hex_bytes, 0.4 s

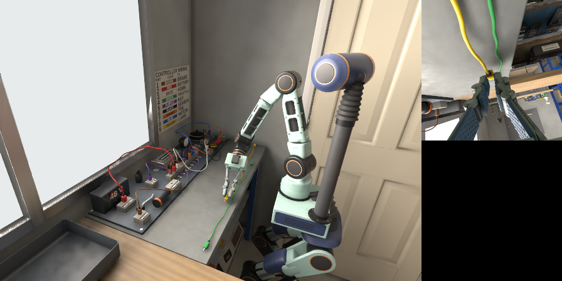R 96 638 880, -28 58 -76, 94 1 -34, 12. Base. Camera 678, 1 40 91, 100 -3 0

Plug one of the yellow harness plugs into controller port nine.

6956A43B7659A9252BFFF800800800
